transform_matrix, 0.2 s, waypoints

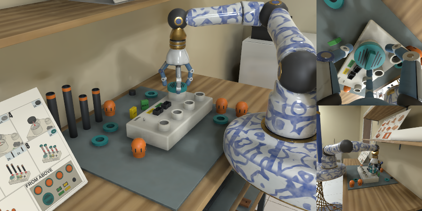R 512 -135 935, 0 1 -100, -100 -9 -1, 86, tips 0 -51 146, 44 25 146, -44 26 146. Base. Camera -78 880 1433, 50 -74 -45, -84 -55 -2
matrix: 0.094 -0.996 0.005 0.512 -0.995 -0.094 0.014 -0.135 -0.013 -0.006 -1.000 0.935; gripper: 0.086; thumb: 0.000 -0.051 0.146; index: 0.044 0.025 0.146; middle: -0.044 0.026 0.146
base: 0.000 0.000 0.000

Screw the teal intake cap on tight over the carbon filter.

matrix: 0.089 -0.996 0.004 0.512 -0.996 -0.089 0.014 -0.135 -0.013 -0.005 -1.000 0.935; gripper: 0.082; thumb: 0.000 -0.048 0.147; index: 0.041 0.023 0.146; middle: -0.042 0.024 0.146
